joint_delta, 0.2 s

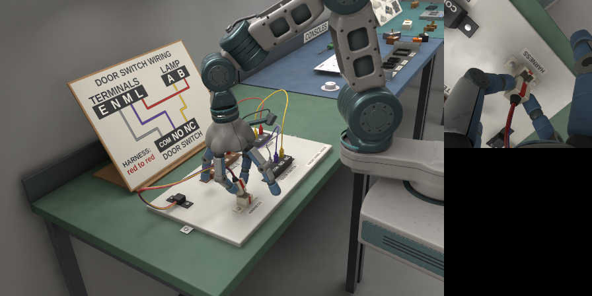R joints -20 -25 7 121 -6 58 -49, 403 281 68, -11 -3 -99, -17 99 -1, 21, tips 0 -19 157, 98 0 156, 0 21 157, -98 0 156. Torso joints 557. Base. Camera -186 862 601, 65 -60 -47, -70 -71 -8

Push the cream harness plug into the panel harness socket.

R500505505498488505506485t500506497i500500500m500491496r499500500
